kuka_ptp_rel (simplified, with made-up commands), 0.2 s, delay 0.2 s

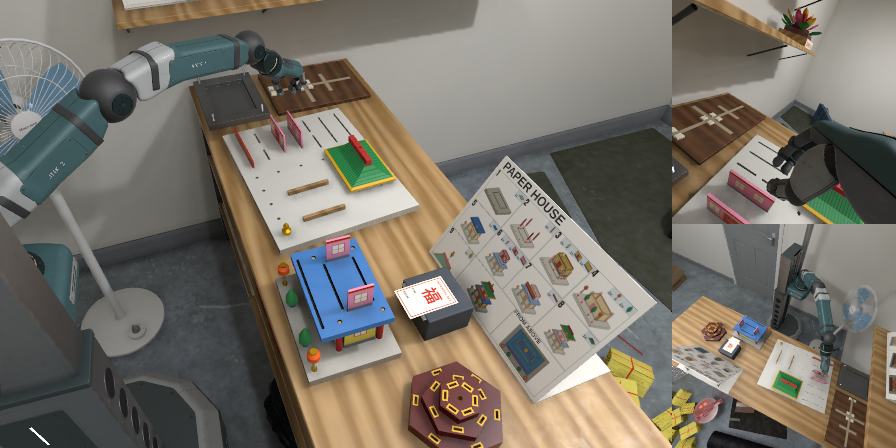R joints 56 59 43 35 30, 533 -656 213, 34 3 -94, 17 -98 3, 16, tips 15 31 124, 24 63 126, 7 63 125. Torso joints 611. Base. Camera -664 -423 928, 66 -21 -72, -29 -96 1

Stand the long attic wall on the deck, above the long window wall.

PTP_REL {A1 0.07, A2 -0.17, A3 0.26, A4 -0.12, A5 -0.02}
GRIP(16.5)
SET_base({forward 19.2, left 0.0, turn_left -0.30})
